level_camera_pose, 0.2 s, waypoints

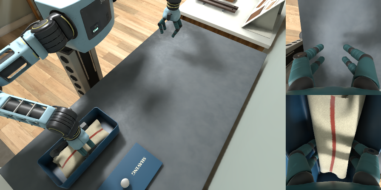R -231 688 217, 0 100 0, -79 0 62, 74, tips 19 -46 131, 19 45 131, -19 45 131, -19 -45 131. L 147 586 810, 0 100 0, 89 0 -46, 47, tips 18 32 131, 19 -31 131, -19 -32 131, -19 32 131. Base. Camera 718, 1 83 56, 100 -1 0
R442672304500600500421500562074t500500500i500500500m500500500r500500500 L537647453500600500589500454047t500500500i500500500m500500500r500500500 B500500500

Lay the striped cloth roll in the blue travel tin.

R442663304500600501421500561072i500499500r500501500 Lt500499500
